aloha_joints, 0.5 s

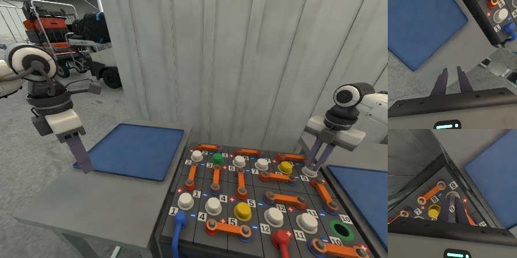R joints 79 64 -71 76 83 -98 74, 494 -480 54, 0 0 -100, -89 -45 0, 15. L joints 98 43 -81 89 -85 105 -4, 499 242 150, 0 0 -100, -77 -64 0, 30. Torso joints 312. Base. Camera 158 -11 462, 83 -11 -54, -13 -99 0
[1.705, 0.754, -1.413, 1.550, -1.476, 1.824, -0.062, 0.23, 1.378, 1.125, -1.236, 1.324, 1.450, -1.709, 1.285, 0.11, 0.312, 0.000, 0.000, 0.000]

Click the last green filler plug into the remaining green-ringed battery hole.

[1.706, 0.753, -1.412, 1.549, -1.475, 1.826, -0.062, 0.23, 1.384, 1.131, -1.227, 1.334, 1.451, -1.719, 1.287, 0.11, 0.313, 0.000, 0.000, 0.000]
